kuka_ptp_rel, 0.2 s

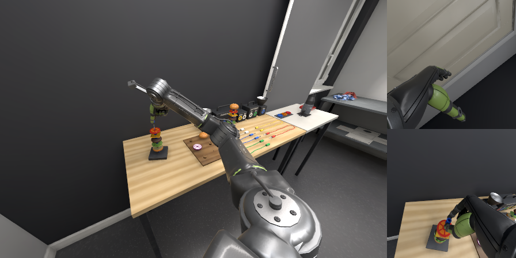R joints 75 51 -45 89 41 -97 80, 602 -388 227, 31 19 -93, 56 -83 2, 4, tips 16 29 124, 17 54 126, 6 44 70, -10 41 61, -21 40 55. L joints 60 30 -9 141 -5 -103 109, 454 289 474, 96 -25 12, -23 -96 -15, 96, tips 15 12 123, 21 -106 124, 4 -106 125, -13 -107 122, -28 -104 102. Torso joints 379. Base. Head -50 31. Camera 81 -70 521, 55 -66 -52, -77 -64 0

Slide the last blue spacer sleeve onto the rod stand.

R: PTP_REL {A1 -1.03, A2 0.07, A3 -0.07, A4 0.17, A5 -0.29, A6 0.79, A7 0.43}
R: GRIP(0.0)
